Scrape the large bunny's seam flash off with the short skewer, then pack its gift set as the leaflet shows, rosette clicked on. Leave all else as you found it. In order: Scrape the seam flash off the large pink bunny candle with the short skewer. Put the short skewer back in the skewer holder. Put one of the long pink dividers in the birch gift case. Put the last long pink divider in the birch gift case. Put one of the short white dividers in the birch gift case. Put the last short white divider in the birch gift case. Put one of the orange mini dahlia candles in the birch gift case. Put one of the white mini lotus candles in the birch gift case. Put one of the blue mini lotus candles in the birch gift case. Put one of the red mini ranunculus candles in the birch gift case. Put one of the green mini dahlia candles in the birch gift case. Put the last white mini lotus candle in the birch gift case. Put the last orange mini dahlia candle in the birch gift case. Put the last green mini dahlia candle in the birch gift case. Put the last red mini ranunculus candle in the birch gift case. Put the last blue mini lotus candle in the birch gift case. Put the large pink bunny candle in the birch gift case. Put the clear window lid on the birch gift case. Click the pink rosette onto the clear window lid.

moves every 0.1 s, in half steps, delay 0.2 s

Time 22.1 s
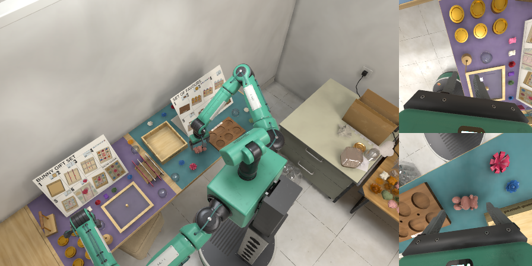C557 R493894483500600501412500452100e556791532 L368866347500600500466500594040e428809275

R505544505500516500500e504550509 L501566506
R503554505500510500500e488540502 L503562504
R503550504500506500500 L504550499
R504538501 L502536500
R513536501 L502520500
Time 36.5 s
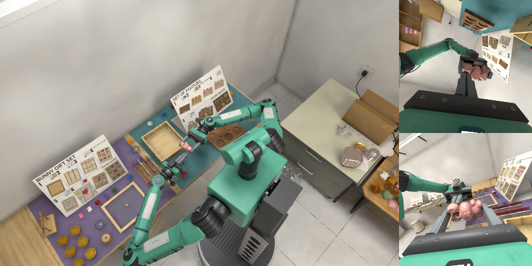C557 R473859458435500424425517564076e598857525 L473856447565501576425517564002e419859314

R502498500 L477498480e508498478
L494500499e502502500
L508502517e498508521
L516502527e494508532
L519502531e493506536
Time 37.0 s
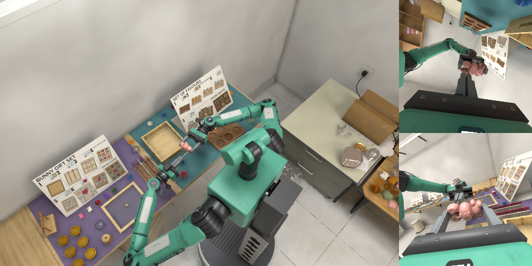C557 R473859458435500424425517564076e599857525 L470856445566501575426517565002e420859311

L522502528e493506536
L517500523e494506532
L501500504e498502509
L487498486e503500487
L479496476e505496474
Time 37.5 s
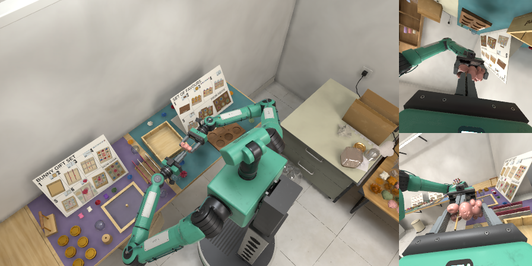C557 R473859458435500424425517564076e598857525 L472857451565501576425517563002e419860318

L478494474e505494473
L478494474e505492473
L481492477e503492477
L495494495e500498498
L513494514e496504519
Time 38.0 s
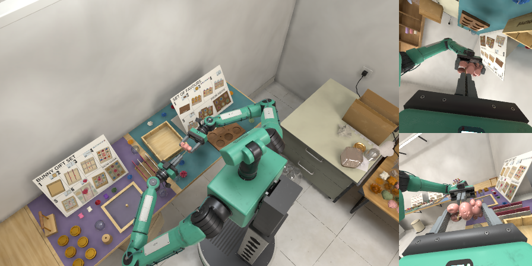C557 R473859458435500424425517564076e598857525 L467856445565502576425517564002e420858311

L522492526e494506532
L524492528e493508536
L522494526e493506534
L518496519e495506527
L497496495e504502497
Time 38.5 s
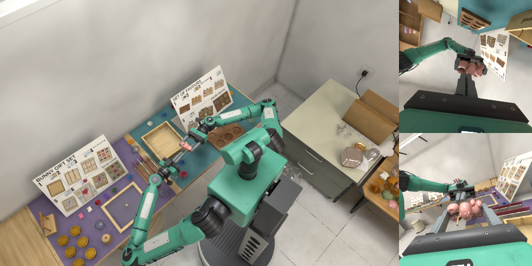C557 R473859458435500424425517564076e599857525 L472855451565502576425517564003e418859317

L475498468e509498465
L461498451e513492446
L456498448e513488444
L456500448e517490445
L460502453e522502450
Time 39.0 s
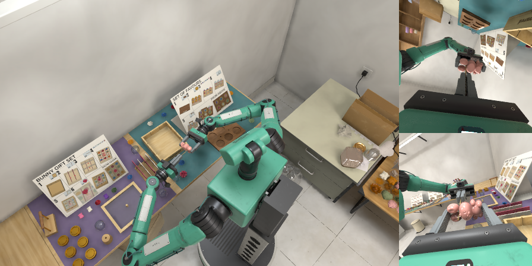C557 R473859458435500424425517564076e598857525 L464855442565501576425517564003e420857309

L472512475
L483524497
L484534513
L483542518
L487536515
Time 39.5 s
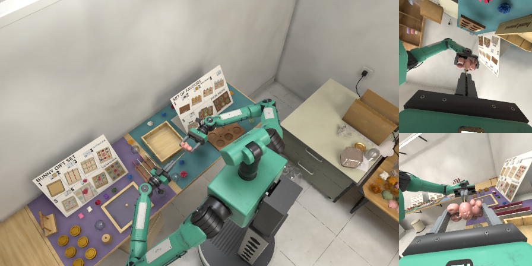C557 R473859458435500424425517564076e598857525 L457860439565501576425517563002e424860303

L489526508500500500500
L495512503
hold
hold
hold
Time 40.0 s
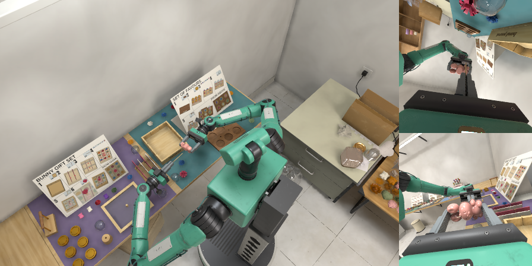C557 R473859458436500424425517563076e598857525 L455866441565501576425517563002e425864306

L513496514505500495500
L524494528511498492500e520544528
L532494534e522548536
L531496532
L527490531502498498500
L523482530504498497500
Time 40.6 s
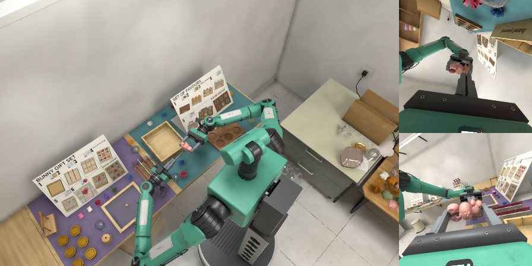C557 R473859458435500424425517564076e598857525 L460865448564495577425517564002e428871312

L522486528504500497500
L520492527505500497500
L520494527
L517494523504498497500
L503494505504498497500
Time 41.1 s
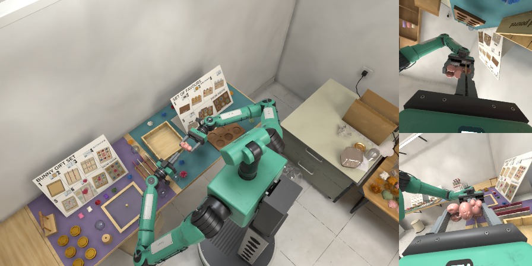C557 R473859458435500424425517564076e598857525 L465863456563491577425517564003e429875320

L487494486
L479494476504500497500
L476494474504500497500
L476496474
L479496478502500498500
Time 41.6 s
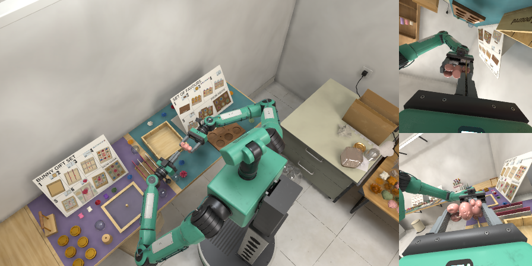C557 R473859458436500424425517563076e598857525 L462862453562488577425517563003e430876318

L495496497502500498500
L511498516
L520498528502500500500
L520498528504500499500
L518498527
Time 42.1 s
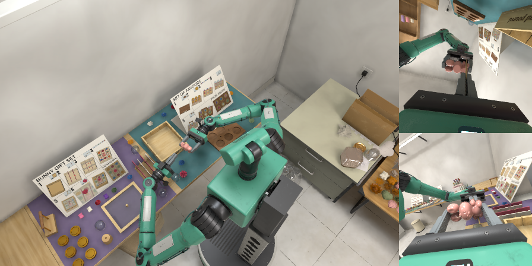C557 R473859458435500424425517564076e598857525 L461861453562487577425518564002e431877319

L515498523502498498500
L501496506502498498500
L487496486
L477496476504500497500
L476496474504500497500
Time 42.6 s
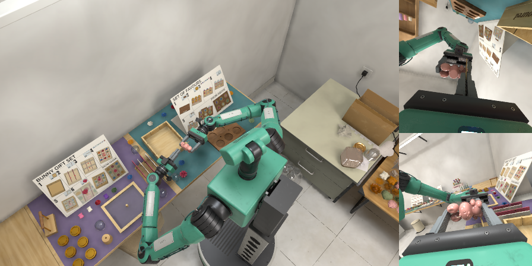C557 R473859458436500424425517563076e598857525 L463861458562485577425517563002e432879322

L477496476504500497500
L477496476e515510485
L476504474
L477512470
L472510463
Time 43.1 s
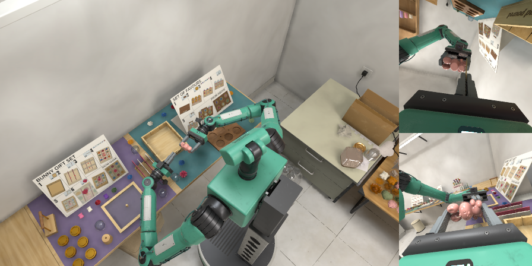C557 R473859458436500424425517563076e598857525 L457861452561483577425517564002e435880317

L471500461
L482482473e503496483
L498466488e504502497
L507448494e494496501
L509436494e484484499
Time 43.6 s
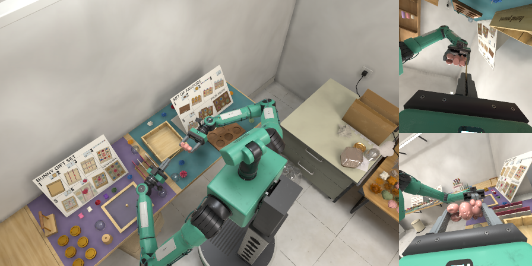C557 R473859458435500424425517564076e598857525 L451859444561482577425518564002e436879311

L507442494e482480500
L505458495e486486501
L504478497e494494501
Le498500502
L502498498
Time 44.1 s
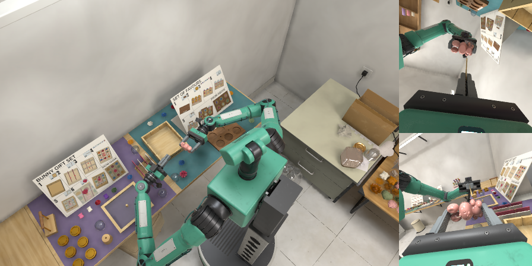C557 R473859458436500424425517563076e598857525 L452848443561483577425517564002e432875310

hold
hold
hold
L513498514498500502500
L526500527
L532500534
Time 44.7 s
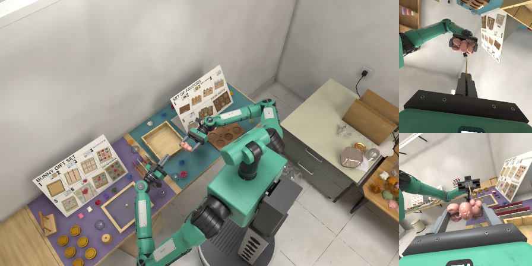C557 R473859458435500424425517564076e598857525 L453848444562483577425517564002e432875311

L531500532
L530506528498500502500
L530514524496500503500
L529512521495500503500
L528506519495502505500
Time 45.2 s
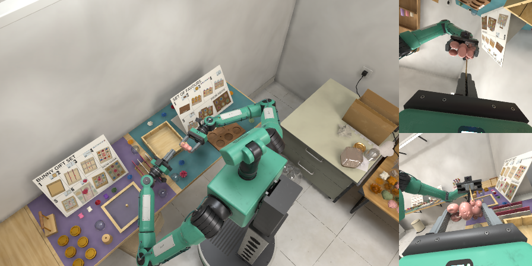C557 R473859458435500424425517564076e598857525 L460849452562484577425517564003e431878319

L526502519495502505500
L524502517
L508502500496500503500
L492504481
L482504471498500502500
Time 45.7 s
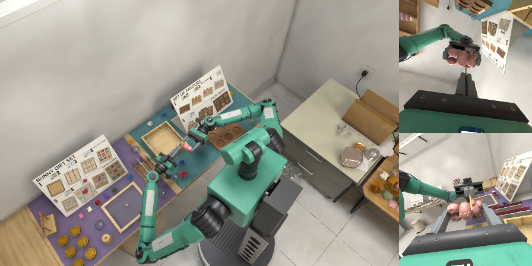C557 R473859458435500424425517564076e598857525 L466850458563488577425517564002e429876323

L479504470
L480502472498500502500
L485502475498502502500
L502500491
L518498508498500500500
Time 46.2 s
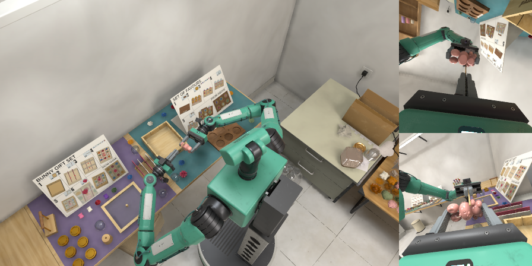C557 R473859458436500424425517563076e598857525 L462851451563491577425517564003e429874316

L526496519498500500500
L529494521498500502500
L528494519
L523496514498500502500
L510496498
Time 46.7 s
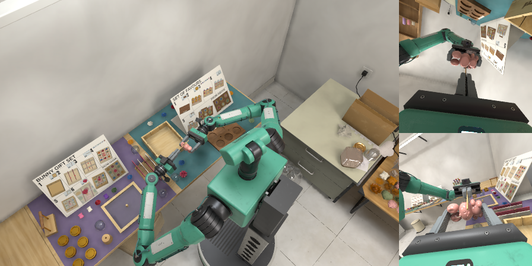C557 R473859458435500424425517564076e598857525 L466851454564493577425517564002e427874321

L494498481
L485498468498500500500
L485498466
L485498468498502502500
L488502474
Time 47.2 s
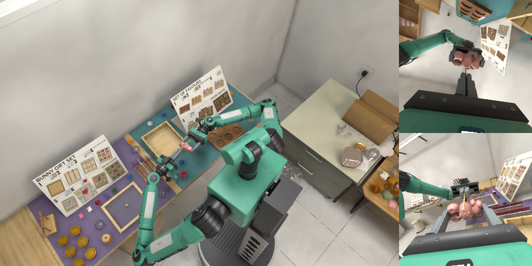C557 R473859458436500424425517563076e598857525 L466851451563495577425518563002e427872316

L500502492498500502500
L517502511
L527502521496500503500
L527500521
L526500519498502502500
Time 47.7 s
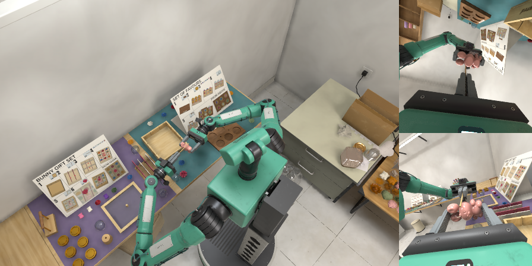C557 R473859458435500424425517564076e598857525 L467851450564497577425517564003e426871316

L524502516498502502500
L508502500496500503500
L492502481
L482502471
L481502469
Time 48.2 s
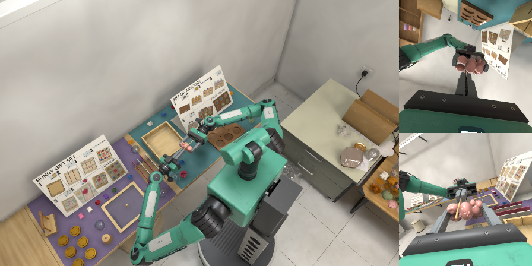C557 R473859458435500424425517564076e598857525 L470852452565500576425517564002e425870318

L480500473
L481500475e499488476
L489498484
hold
hold
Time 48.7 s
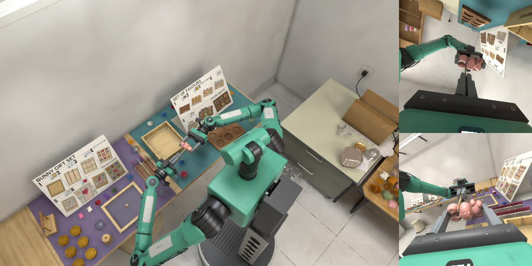C557 R473859458435500424425517564076e598857525 L466852445565500576425517564002e426868311

hold
L500486500
L496476503
L489480515
L484494524
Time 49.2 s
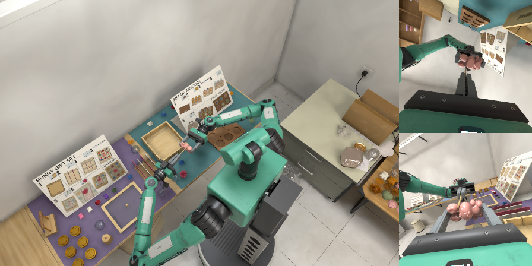C557 R473859458435500424425517563076e598857525 L465850446565500576425517564002e424867312

L479500527
L480502523
L493506518
L510510516498500502500
L518508519
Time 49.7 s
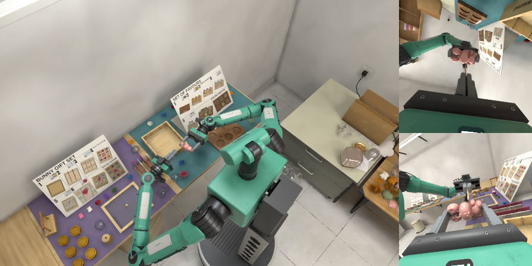C557 R473859458435500424425517563076e598857525 L460850452565500576425518564002e423868318

L519504525498500502500
L520504527496500503500
L517504521
L503504504496500503500
L489504484
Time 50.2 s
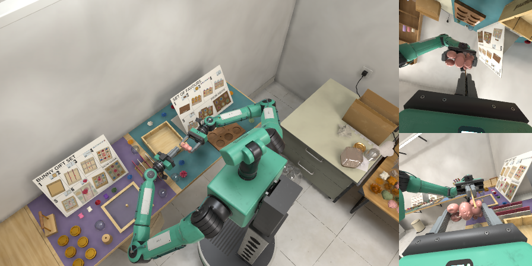C557 R473859458435500424425517564076e598857525 L464852458565502576425517564002e422868325

L480504473498502502500
L478502472498502502500
L476502474
L479502480498500500500
L495502497498500500500
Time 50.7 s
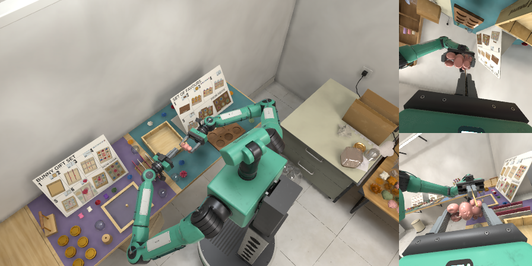C557 R473859458435500424425517564076e598857525 L460853454565505576425517564003e422866320

L510500516498500502500
L518500527
L518500529498502502500
L518500527
L515498521498500502500
